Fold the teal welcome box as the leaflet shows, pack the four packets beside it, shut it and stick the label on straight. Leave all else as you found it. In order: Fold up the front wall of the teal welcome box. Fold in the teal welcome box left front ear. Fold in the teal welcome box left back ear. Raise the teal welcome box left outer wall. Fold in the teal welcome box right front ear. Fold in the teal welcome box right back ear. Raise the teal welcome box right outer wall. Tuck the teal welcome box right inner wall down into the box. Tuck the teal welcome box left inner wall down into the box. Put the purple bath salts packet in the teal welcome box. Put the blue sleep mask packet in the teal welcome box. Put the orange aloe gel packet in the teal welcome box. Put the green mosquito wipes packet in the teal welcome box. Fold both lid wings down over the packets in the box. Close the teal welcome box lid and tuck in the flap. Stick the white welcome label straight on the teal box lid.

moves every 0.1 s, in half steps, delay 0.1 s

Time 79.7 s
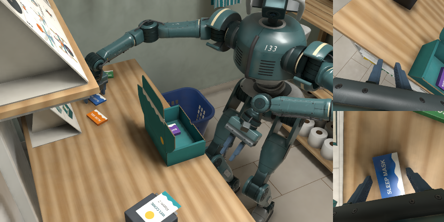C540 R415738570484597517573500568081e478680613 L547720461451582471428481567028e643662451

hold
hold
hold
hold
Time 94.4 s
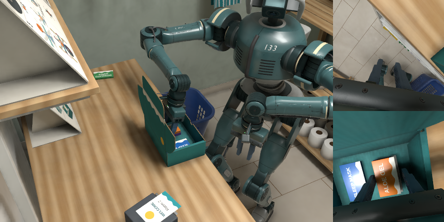C540 R497734511478597490460500592062e481674585 L563724465493600496418496557028e639658451

R496400509
R487412523500502500500e498454526
R465446554
R444478586500504500500
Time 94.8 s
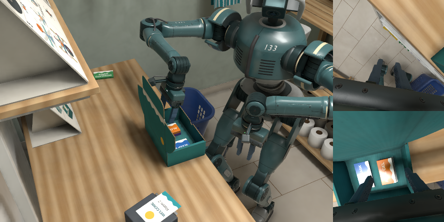C540 R495714513478597490460500592081e481665588 L563724465493600496418496557028e639658451

R431496602500504500500
R430502607502504499500
R430506607502506499500
R429508605502506499500
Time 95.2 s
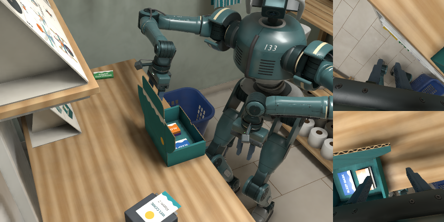C540 R481712534478597490463501593081e478666612 L563724465493600496418496557028e639658451

R426510604502506499500
R426512604501506502500
R426514604501506502500
R423516604502506499500
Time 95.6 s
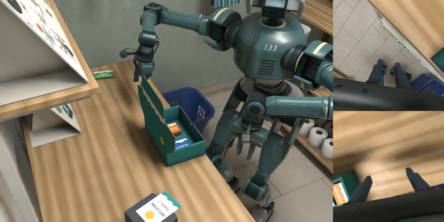C540 R465714558477597491467501594081e483670636 L563724465493600496418496557028e639658451

R422518602502506499500
R422520602501508502500
R422522602501508502500
R422522600500508500500
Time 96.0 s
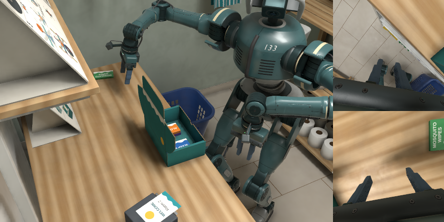C540 R448718581477597493471500596081e491674652 L563724465493600496418496557028e639658451

R419522599500508500500
R420518596501510502500
R420514596501510502500
R425508589500510500500
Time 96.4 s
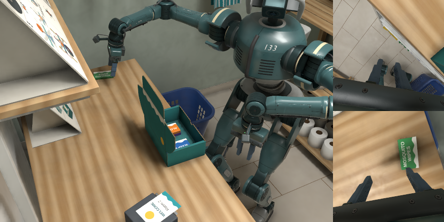C540 R430722603477597494478500597081e496675659 L563724465493600496418496557028e639658451

R454504554
R485500515501502502500
hold
hold
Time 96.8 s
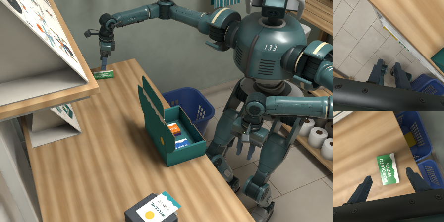C540 R420724616477597495482501598081e496675659 L563724465493600496418496557028e639658451

hold
hold
R501502497
hold
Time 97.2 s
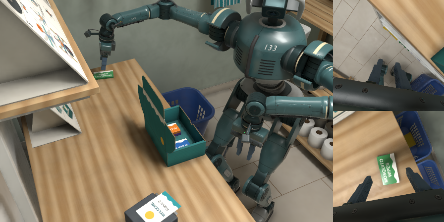C540 R420724616476597496482500598081e496675659 L563724465493600496418496557028e639658451

hold
hold
R497526499
R495550498
R495552498
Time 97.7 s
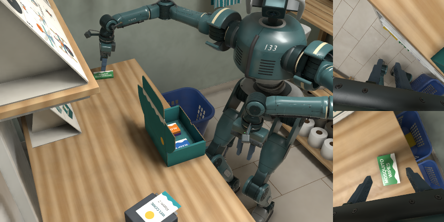C540 R420726615476597496482500598081e496675658 L563724465493600496418496557028e639658451

R497544499
R497538499
R495532498
R497518499
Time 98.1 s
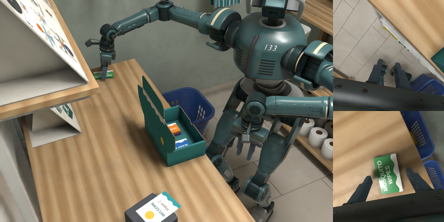C540 R419736615476597496482500598081e495676657 L563724465493600496418496557028e639658451

hold
hold
R500502500500500500468
hold
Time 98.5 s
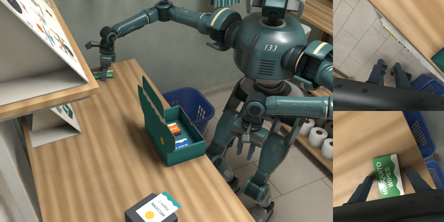C540 R418738615476597495482500598081e495676657 L563724465493600496418496557028e639658451

hold
R500502504502500499500
hold
hold
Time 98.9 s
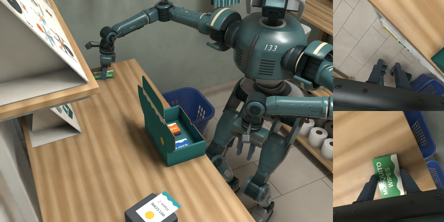C540 R419738615476597495482501598054e495676657 L563724465493600496418496557028e639658451

hold
R500502500500500500493
R500502500500500500504
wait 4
R503456496
R512416489
R540418463500498500500
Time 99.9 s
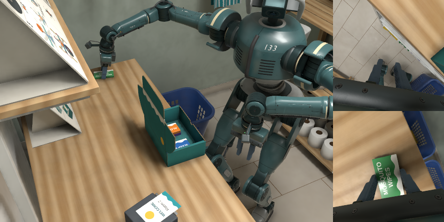C540 R419735615476597495482500598054e495676657 L563724465493600496418497557028e639658451

R568444440
R583460425500496500500
R591464416
R592466413499496498500
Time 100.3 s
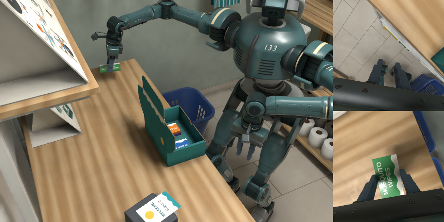C540 R432721603476597495480500598054e497675660 L563724465493600496418496557028e639658451

R593468410499494498500
R592470409
R591470407500496500500e465492451
R588472406500494500500e459486440 Le498496501
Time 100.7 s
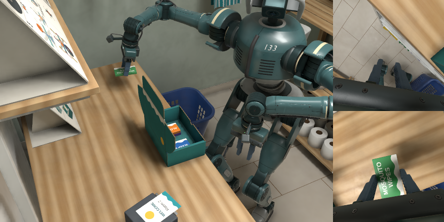C540 R452713584476597494477500597054e493674655 L563724465493600496418497557028e639658451

R587476402499494498500e458484429
R584480402499494498500
R583482400499494498500
R579484397500494500500
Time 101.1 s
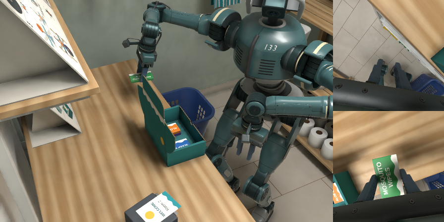C540 R471708562476597494473500596054e484671639 L563724465493600496418497557028e639658451

R576486395500494500500e474476382
R571490390499494498500
R567496388499494498500
R562502386498494501500
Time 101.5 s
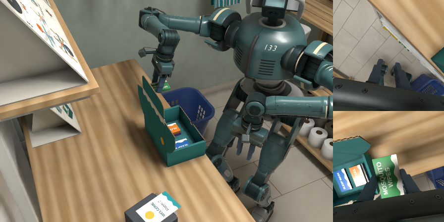C540 R488705539477597493469499595054e478667612 L563724465493600496418497557028e639658452

R556508383498494501500
R549516382497492499500
R539524380497492499500
R526530378498492501500
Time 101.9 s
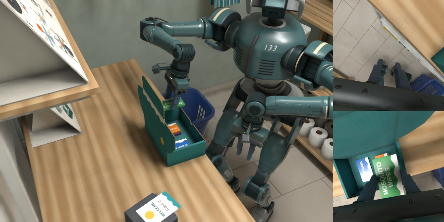C540 R501706513478597492465500594054e482666584 L563724465493600496418497557028e639658452

R519534386498492501500
R509524432498494501500
R500508478
hold
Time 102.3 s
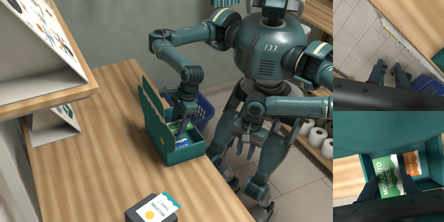C540 R506712490478597491460499592054e491668565 L563724465493600496418496557028e639658452

hold
hold
hold
hold
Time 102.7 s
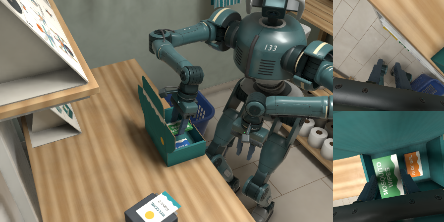C540 R506712490478597490460500592054e491668565 L563724465493600496418496557028e639658452

R498500501
R498500501
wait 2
R500524500
R499552498
R499566498
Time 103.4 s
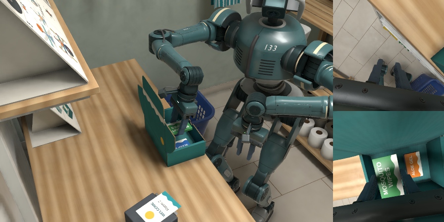C540 R506714491478597490460500592054e490669565 L563724465493600496418496557028e639658452

R500566500
R501562502
R500554500
R500540500
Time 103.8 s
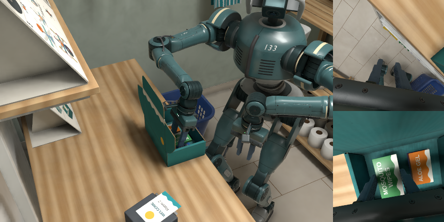C540 R505729490478597490460500592054e490676565 L563724465493600496418496557028e639658452

R500528500
R500514500
R500504500500500500513
hold
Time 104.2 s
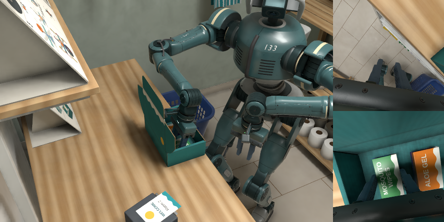C540 R505735490478597490460500592054e490679565 L563724465493600496418496557028e639658452

hold
hold
hold
hold
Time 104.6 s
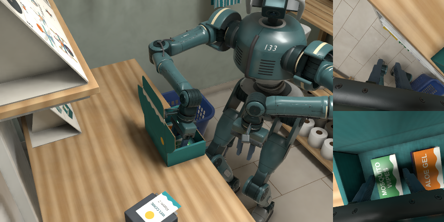C540 R505736490478597490460500592067e490679565 L563724465493600496418496557028e639658452

R500446500 L500442500
R499392503 L500394500
R493386517 L501422502
R486410537501498497500 L500476500
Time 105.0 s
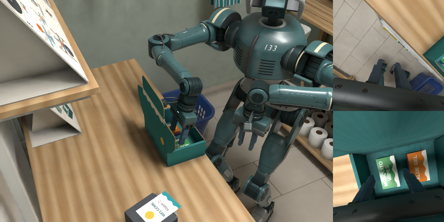C540 R505720491478597490460500592067e490673566 L563710465492600496418496558028e640654453

R473444573502494495500
R463472610503492494500
R463488623504490491500
R465494627505488488500
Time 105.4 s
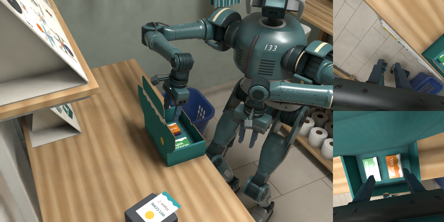C540 R499710510482598490455501589067e483668581 L563709465493600496418496558028e640653453

R469498625507482483500
R473500616508476480500
R484502572504484486500
R495502525
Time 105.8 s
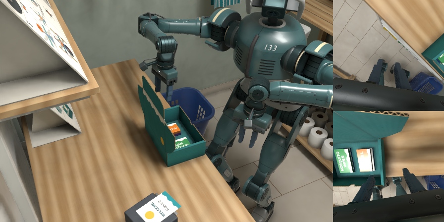C540 R492709535495599491443504582067e477670608 L563709465493600496418496558028e640653453

hold
hold
hold
hold
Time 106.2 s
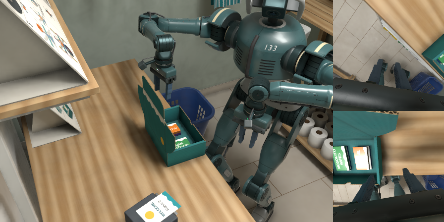C540 R493709536496600492443504582067e477671612 L563709465493600496418496558028e640653453

hold
L498498501
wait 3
B500502497
B499507489
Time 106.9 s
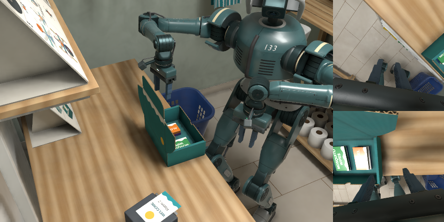C540 R492709536496600492443504582067e477671612 L563709465493600496418496558028e640653453

B498514477
B498521466
B498526457
B497529451
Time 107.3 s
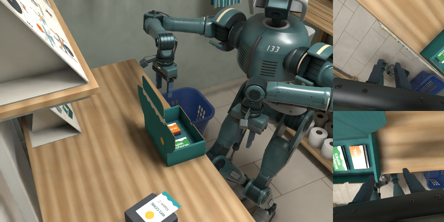C540 R495709540495600492448504586067e484671616 L560709465492600496422496563028e636653447

B497532446
B497532446
B497531448
L500502500 B497529452
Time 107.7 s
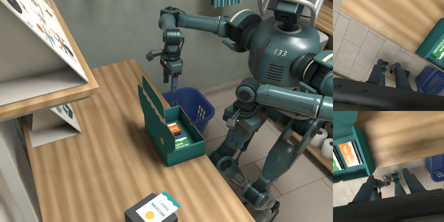C540 R501709549494600493463504593067e503671626 L553709464492600498433496574028e625653435

B498524459
B498519468
B499512480
B500505491
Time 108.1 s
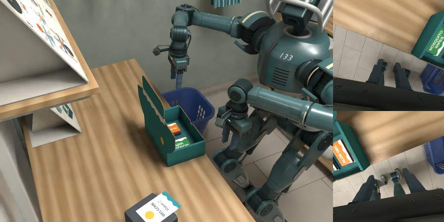C540 R506709555493600494475504597067e518671631 L548709464492600499444496582028e615653426

hold
hold
hold
hold
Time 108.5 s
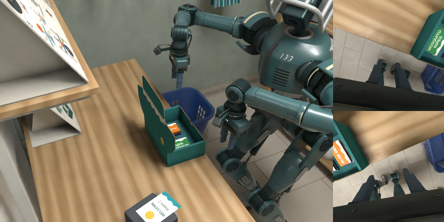C540 R507709556493600494477504597067e520671632 L547709465492600499445496583028e614653425

hold
hold
R500504500 L500504500
R500514500e500516500 L500516500e500514500
R500532500e500532500 L500532500e500532500
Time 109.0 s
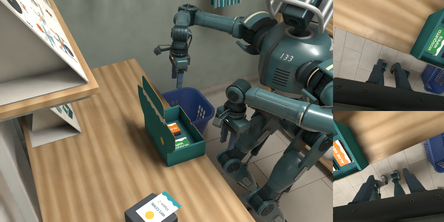C540 R507710556493600494476504597067e520671632 L547710465491600499445496583028e614653425

R500544500e500542500 L500542500e500542500
R500550500e501544502 L500550500e499546498
R500544500e501540502 L500544500e500542500
R500540500e500540500 L500540500e500540500
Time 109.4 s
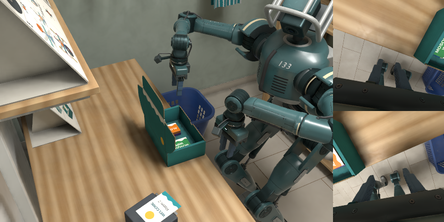C540 R507720556493600494477504597067e520680632 L547720465492600499445496583028e614662425

R500538500e500540500 L500538500e500540500
R500534500e500536500 L499532498e501536502
R500520500e499528498 L499520498e501528502
hold
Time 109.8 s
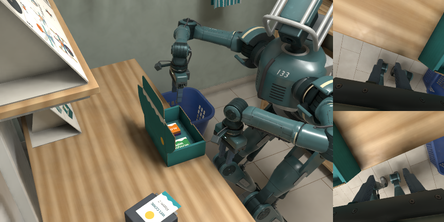C540 R507728556493600494477504597067e520688632 L547728464492600499445496583028e614671425

L501500502
hold
hold
hold
R476484501495532487463 L487490498516460496503
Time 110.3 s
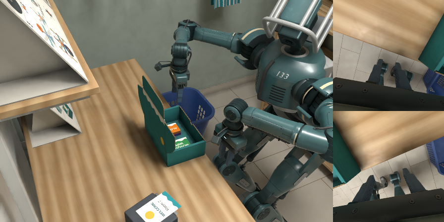C540 R507728556493600494476504597067e520690632 L547728464492600499445496583028e614672425

R451466501490566472500 L474480493531420490500
R437458492488576468500 L465480489535408489500e496504500
R432456482488576468500 L459480483536408490500e498500501
R422450468488574468500 L444470475536408490500e488500504
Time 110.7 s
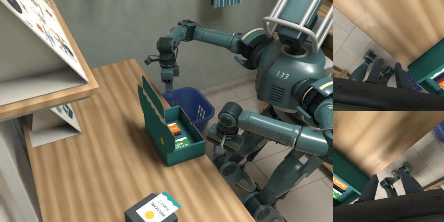C540 R498722556507599488517511598046e519689630 L542724463495599515412488547031e613673425

R419448457489572470500 L425456469536410490500e476494510
R419450450490570472500 L406442468531420490500
R423450443491564475500 L398432470526432493500
R431454441493554479500 L406434475518448495500
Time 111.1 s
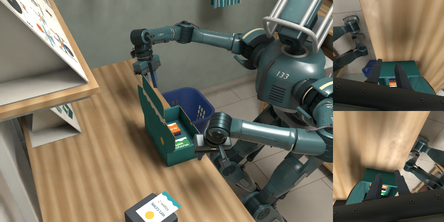C540 R480710547520594471569508572030e516685616 L526715456486593535402493479031e607671428

R439460444492548481500 L416440478514460497500
R454470456493536488500 L435452484511472499500
R477486478498518496500 L467478493
R495498494 L493496499500498500500
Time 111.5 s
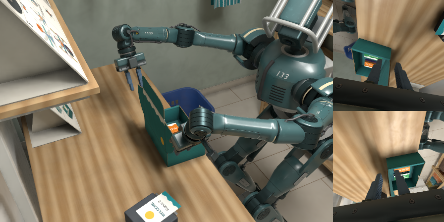C540 R467701536522588458590498543030e515678596 L507702451477588541414502448031e592669437

L500500500
L500500500498500501500
R502502495 L497502506
R510506481499500498500 L491508518
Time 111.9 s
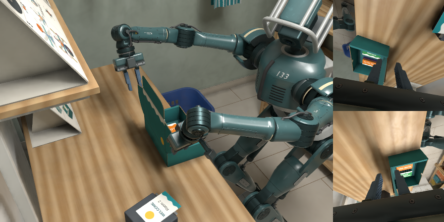C540 R467701535521588458591498541030e515678595 L506701451477588541415502447031e591668438

R516510471501500497500 L485512528501498497500
R518512470 L483512532
R515510476501500497470 L487510527502500499469
L494504514500500500500
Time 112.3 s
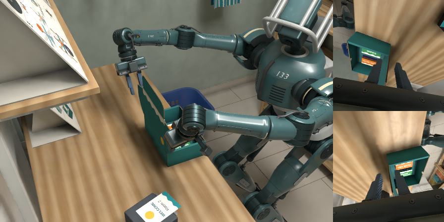C540 R470702530521588459591497541030e515679594 L504703457477588541416503446031e589669440

R501502497500500500500
R500500500
hold
hold
